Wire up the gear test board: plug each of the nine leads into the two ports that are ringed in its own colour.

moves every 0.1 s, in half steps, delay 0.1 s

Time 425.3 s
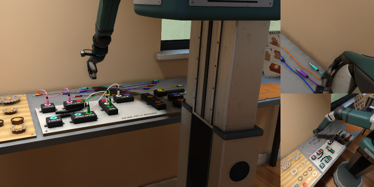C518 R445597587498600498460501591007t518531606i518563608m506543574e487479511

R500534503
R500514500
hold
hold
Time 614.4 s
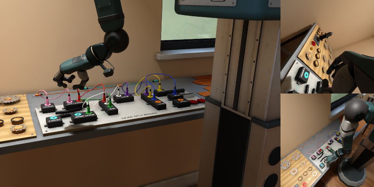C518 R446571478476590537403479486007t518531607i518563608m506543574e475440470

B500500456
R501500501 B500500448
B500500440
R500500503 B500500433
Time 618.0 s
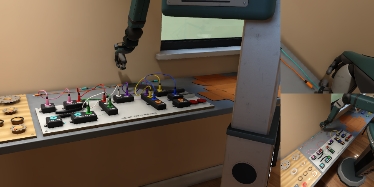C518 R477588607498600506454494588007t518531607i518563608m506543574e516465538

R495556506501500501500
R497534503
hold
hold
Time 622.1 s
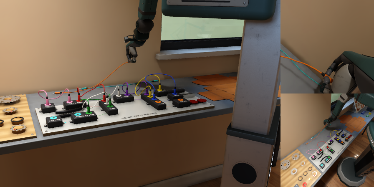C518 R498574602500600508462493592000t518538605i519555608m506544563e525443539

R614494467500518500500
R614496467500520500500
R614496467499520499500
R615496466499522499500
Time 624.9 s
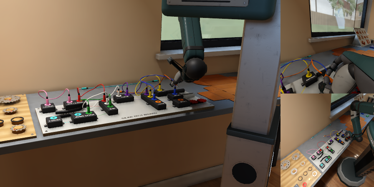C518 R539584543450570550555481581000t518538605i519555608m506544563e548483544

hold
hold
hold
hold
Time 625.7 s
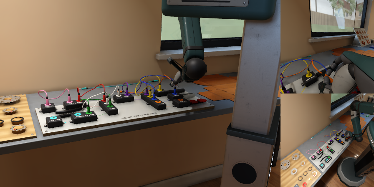C518 R539584543450570550555481581000t518538605i519555608m506544563e548483544

hold
hold
hold
hold
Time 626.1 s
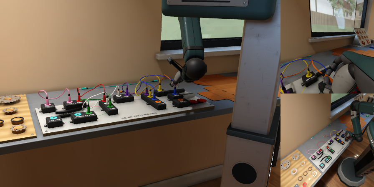C518 R539584543450570550555481581000t518538605i519555608m506544563e548483544

hold
hold
hold
hold
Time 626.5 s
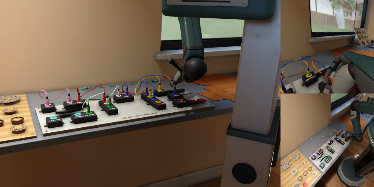C518 R539584543450570550555481581000t518538605i519555608m506544563e548483544

hold
hold
hold
hold
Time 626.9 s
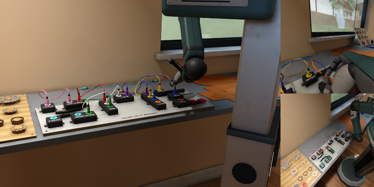C518 R539584543450570550555481581000t518538605i519555608m506544563e548483544

hold
hold
hold
hold
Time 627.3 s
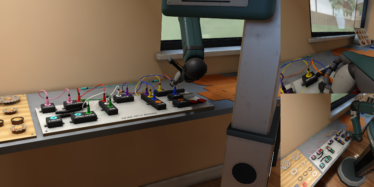C518 R539584543450570550555481581000t518538605i519555608m506544563e548483544

hold
hold
hold
hold
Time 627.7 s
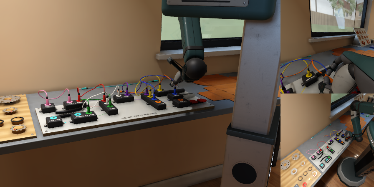C518 R539584543450570550555481581000t518538605i519555608m506544563e548483544

hold
hold
hold
hold
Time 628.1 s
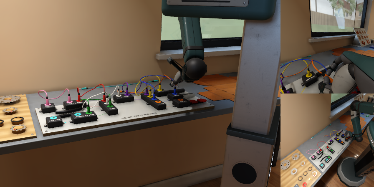C518 R539584543450570550555481581000t518538605i519555608m506544563e548483544

hold
hold
hold
hold
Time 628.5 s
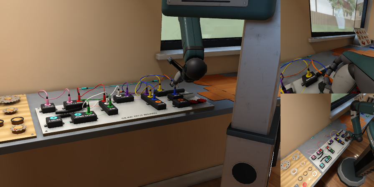C518 R539584543450570550555481581000t518538605i519555608m506544563e548483544

hold
hold
hold
hold
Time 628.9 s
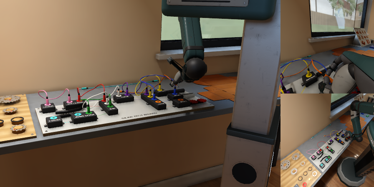C518 R539584543450570550555481581000t518538605i519555608m506544563e548483544

hold
hold
hold
hold
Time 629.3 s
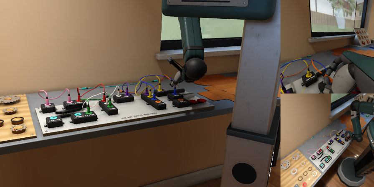C518 R539584543450570550555481581000t518538605i519555608m506544563e548483544

hold
hold
hold
hold
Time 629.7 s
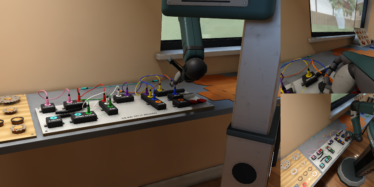C518 R539584543450570550555481581000t518538605i519555608m506544563e548483544

hold
hold
hold
hold
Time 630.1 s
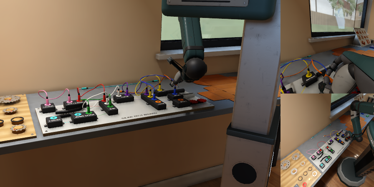C518 R539584543450570550555481581000t518538605i519555608m506544563e548483544

hold
hold
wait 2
R500502500
Re500500497
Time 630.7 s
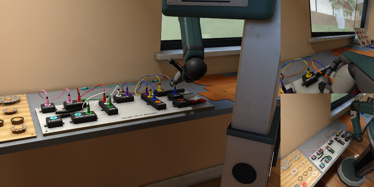C518 R539584543450570550555481581000t518538605i519555608m506544563e548483544

Re500498494
Re499496492
Re501496490
Re501494490
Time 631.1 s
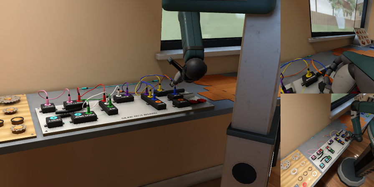C518 R539584544450570550555481581000t518538605i519555608m506544563e548482543

Re501494490
Re501494490
Re501492490
Re501492487
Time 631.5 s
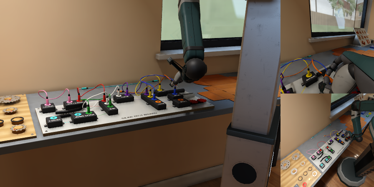C518 R539584543450570550555481581000t518538605i519555608m506544563e548481541

Re501492490
R500498500e501494493
hold
hold
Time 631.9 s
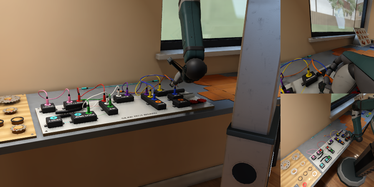C518 R539584543450570550555481581000t518538605i519555608m506544563e548480539

hold
hold
hold
hold
R504502496505506512500
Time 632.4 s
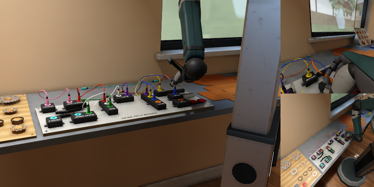C518 R539584544450570550555481581000t518538605i519555608m506544563e548479539

R508506491510512522500
R506506490508510518500
R504502496
hold
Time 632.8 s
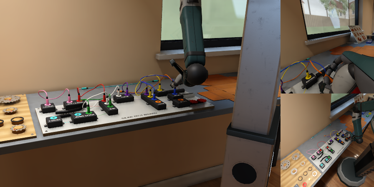C518 R540585542446562557562484577000t518538606i519555608m506544563e549484537

hold
hold
hold
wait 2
R502476507
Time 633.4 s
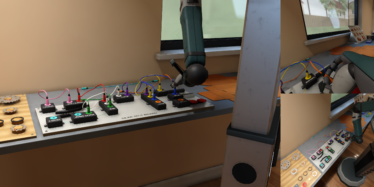C518 R540585542446562557562484577000t518538606i519555608m506544563e550484537

R503450518497502500500
R505432534494502498500
R507426549493502496500
R510440573487502494500
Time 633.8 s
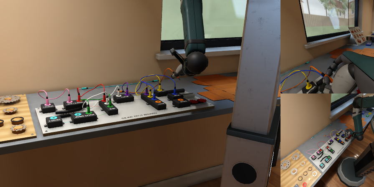C518 R541572549447565555563485577000t518538606i519555608m506544563e551469543

R513462591480500493500
R511484593478500491500
R512498583480500493500
R511510566486500495500
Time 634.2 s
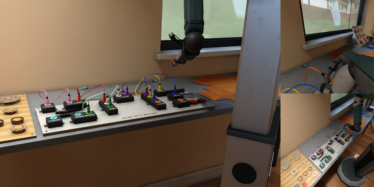C518 R543568565451574547562492578000t518538605i519555608m506544563e552452547

R509516548493500496500
R506512527497500497500
R503506508
hold
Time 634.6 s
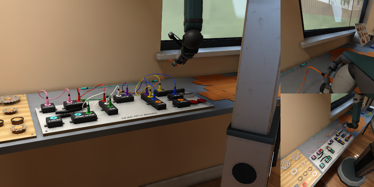C518 R545571573453577542562495578000t518538605i519555608m506544563e554448547

hold
hold
hold
hold
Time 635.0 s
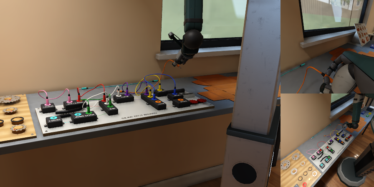C518 R545571573453577543562495578000t518538605i519555608m506544563e554448547

R499500499 B499500501
B492500509
B479500524
R501498499 B465499541
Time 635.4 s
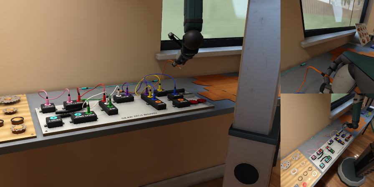C518 R544571572452577542561495579000t518538605i519555608m506544563e554448546

B454498556
B446497566
R499500499500500500500 B442496571
R497500500 B440496571
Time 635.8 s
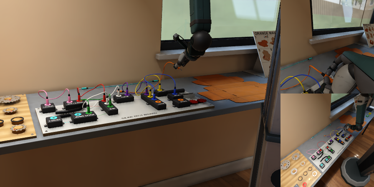C518 R543571556445577531544495590000t518538605i519555608m506544563e558448532

B444496566
B450497558
B460498547
R497502503 B472499532
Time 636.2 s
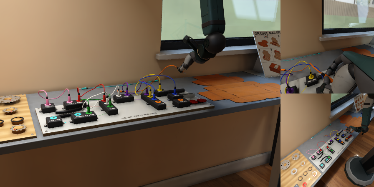C518 R546570542440577521528495596000t518538606i519555608m506544563e564448521

B486499516
R499502501
hold
hold
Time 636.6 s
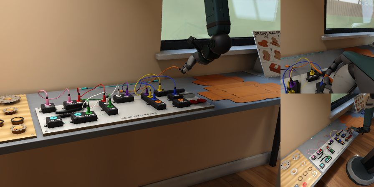C518 R546571540439577520525495597000t518538606i519555608m506544563e565448519

hold
hold
hold
hold
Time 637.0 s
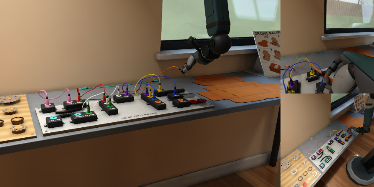C518 R547571540439577520525495597000t518538606i519555608m506544563e565448519

hold
hold
hold
hold
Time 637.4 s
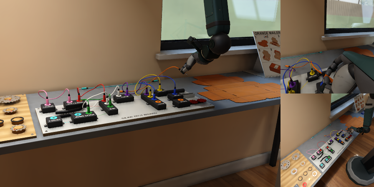C518 R546571540439577520525495597000t518538606i519555608m506544563e565448519

hold
hold
hold
hold
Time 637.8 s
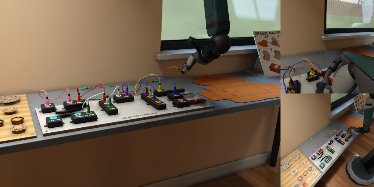C518 R546571540439577520525495597000t518538606i519555608m506544563e565448519

hold
hold
hold
hold
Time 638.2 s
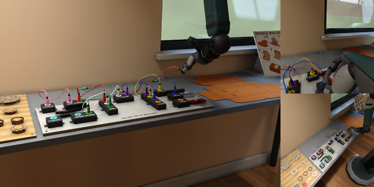C518 R546571540439577520525495597000t518538606i519555608m506544563e565448519

R492518501510502509500
R485536502522502520500
R477548501530502526500
R476550503533500529500
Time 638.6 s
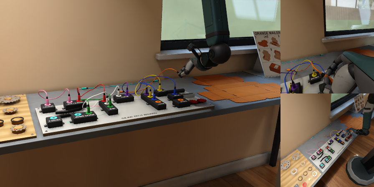C518 R543576541431566530527486595000t518538606i519555608m506544563e564462517

R477546501530500526500
R480536501522498520500
R490520502512500511500
R497508500504500504500
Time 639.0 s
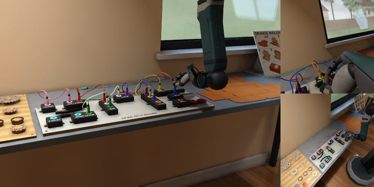C518 R539583541422550538529475592000t518538606i519555608m506544563e565480510

hold
R500500500
hold
hold
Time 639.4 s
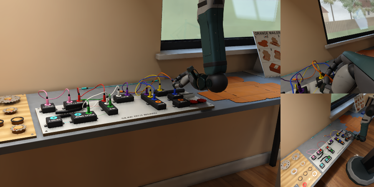C518 R539584541422550539529474592000t518538606i519555608m506544563e565481510

hold
hold
hold
hold
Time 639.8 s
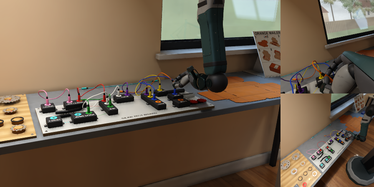C518 R539584541422550539529474592000t518538606i519555608m506544563e565481510

hold
hold
hold
hold
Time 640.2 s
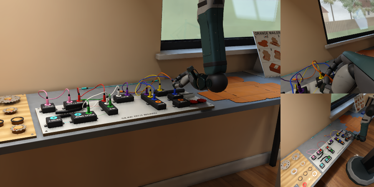C518 R539584541422550539529474592000t518538606i519555608m506544563e565481510

hold
hold
hold
hold
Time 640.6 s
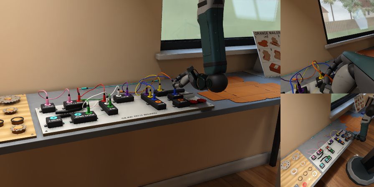C518 R539584541422550539529474592000t518538606i519555608m506544563e565481510

hold
hold
hold
hold
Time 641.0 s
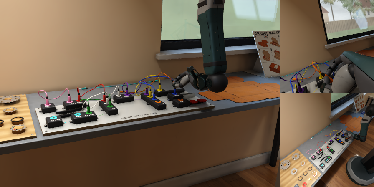C518 R539584541422550539529474592000t518538606i519555608m506544563e565481510

hold
hold
hold
hold
R505504494497504513500
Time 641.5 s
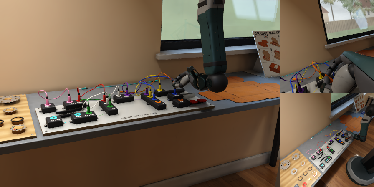C518 R539584541422550539529474592000t518538606i519555608m506544563e565481510

R509508490493506526500
R511508488494506524500
R507504493498504514500
hold
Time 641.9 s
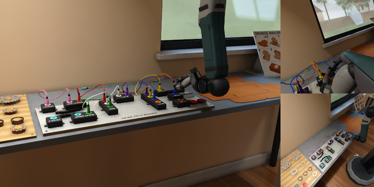C518 R540584539417540540536482592000t518538606i519555608m506544563e566485508

hold
hold
R500500500
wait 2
R500498500e499498504
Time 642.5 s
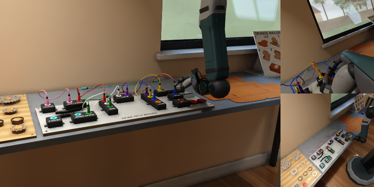C518 R540584540417539540536482592000t518538606i519555608m506544563e566485508

Re495500509
hold
hold
Re494500510
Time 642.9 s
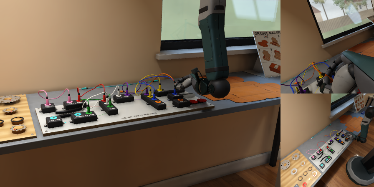C518 R540584540417539540536483592000t518538606i519555608m506544563e566485510

Re496502504
Re492504512
Re490504518
Re490502520
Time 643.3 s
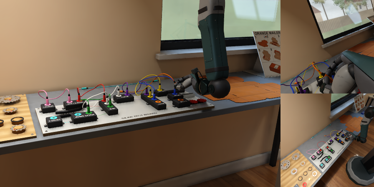C518 R540584540417539540536483592000t518538606i519555608m506544563e565486512

Re494500513
Re495500509
Re496504504
Re492504515
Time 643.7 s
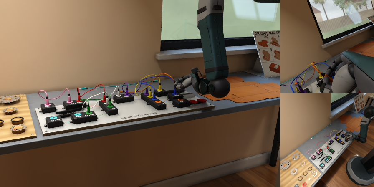C518 R540584540417539540536483592000t518538606i519555608m506544563e564486512

Re494502513
Re496500504
R500500500e495502509
Re494502510
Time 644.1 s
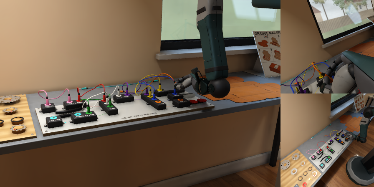C518 R540584540417539540536483592000t518538606i519555608m506544563e564487514

Re494500510
Re495502509
Re495502509
Re496502507
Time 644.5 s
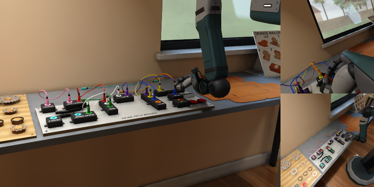C518 R540584540417539540536483592000t518538606i519555608m506544563e563487516

Re495502506
Re496502507
R499502499e495502506
Re496504504
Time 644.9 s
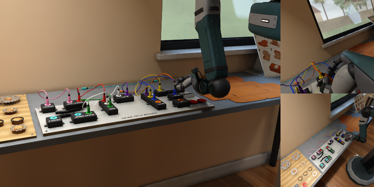C518 R540584540417539540536483592000t518538606i519555608m506544563e562487517

hold
R500500500e500502503
Re499502501
hold
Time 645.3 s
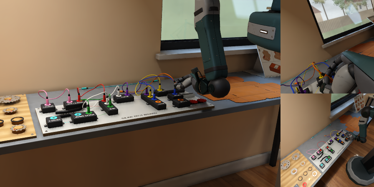C518 R540584540417539540536483592000t518538606i519555608m506544563e562487517

hold
hold
hold
hold
R504506496497502513500
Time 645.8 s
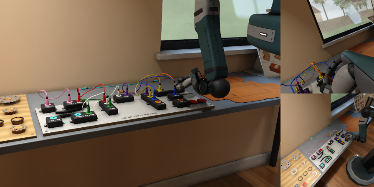C518 R540584540417539540536482592000t518538606i519555608m506544563e562488517

R509514490493506526500
R513518485491506535500
R513520485492506536500
R511524488493504529500
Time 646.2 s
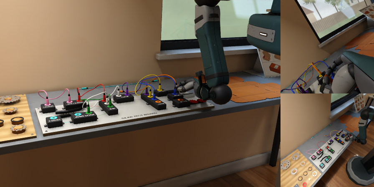C518 R542587537412522542543496590000t518538606i519555608m506544563e563496516

R507528493495502517500
R503518497498502509500
R501508499
R500500500500500500500
